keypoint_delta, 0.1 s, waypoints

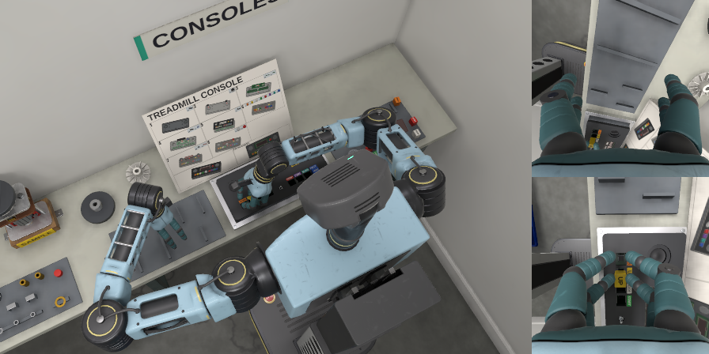R -54 1350 491, -33 93 -17, -46 0 89, 12, tips 19 -14 131, 19 14 131, -19 15 131, -19 -15 132. L -289 1304 397, 0 100 0, -68 0 73, 112, tips 19 66 131, 19 -66 131, -19 -66 131, -19 66 131. Base. Camera 1435, 0 92 38, 100 0 0

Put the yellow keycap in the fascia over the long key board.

R498510500502500496498500504t500499500i500500500m500491497r500509497 L501500501499499499499499499t500500500i500500500m500500500r500499501 B500500500
